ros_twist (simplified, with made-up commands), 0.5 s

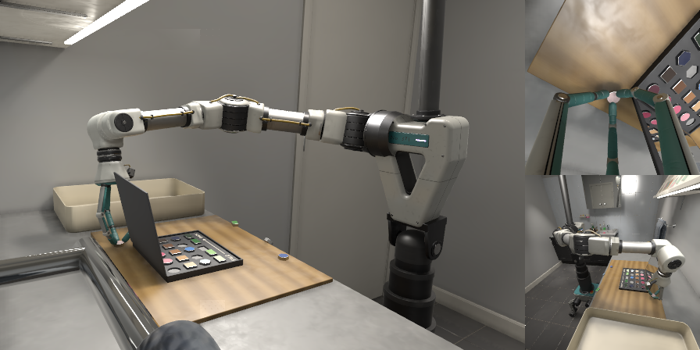R 720 -394 866, -3 21 -98, -15 97 21, 16, tips 0 -13 199, 12 7 199, -14 8 199. Base. Camera 968 600 1228, -57 -80 -18, -82 57 4

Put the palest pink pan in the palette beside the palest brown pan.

twist: {linear: {x: -0.012, y: -0.026, z: -0.003}, angular: {x: -0.24, y: -0.04, z: 0.00}}
gripper: {position: 0.000}
thumb: {thumb_x: 0.000, thumb_y: 0.000, thumb_z: 0.000}
index: {index_x: 0.000, index_y: 0.000, index_z: 0.000}
middle: {middle_x: 0.000, middle_y: 0.000, middle_z: 0.000}
cmd_vel: {linear: {x: 0.000, y: 0.000}, angular: {z: 0.000}}
